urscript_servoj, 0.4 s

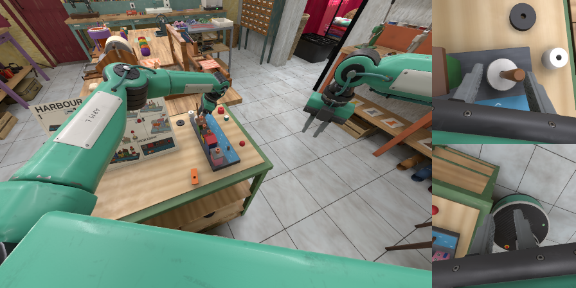R joints 119 53 -113 112 -74 83 83, 531 -268 202, 0 2 -100, -48 -88 -1, 27. L joints 95 10 -116 57 -88 97 149, 721 181 63, -12 49 -86, 96 26 2, 57. Torso joints 618. Base. Camera 133 9 555, 64 9 -76, 14 -99 0
servoj([2.0756, 0.9271, -1.9781, 1.9537, -1.2856, 1.4565, 1.4545]) # right
rq_move(193) # right
servoj([1.6587, 0.1803, -2.0286, 0.9898, -1.5353, 1.6969, 2.6070]) # left
rq_move(123) # left
set_torso([0.618])
set_base([0.000, 0.000, 0.0000])

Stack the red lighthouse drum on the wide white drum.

servoj([2.0759, 0.9272, -1.9780, 1.9550, -1.2857, 1.4565, 1.4556]) # right
servoj([1.7241, 0.2275, -1.9948, 1.0716, -1.5226, 1.7018, 2.5597]) # left
set_base([0.000, 0.000, -0.0002])
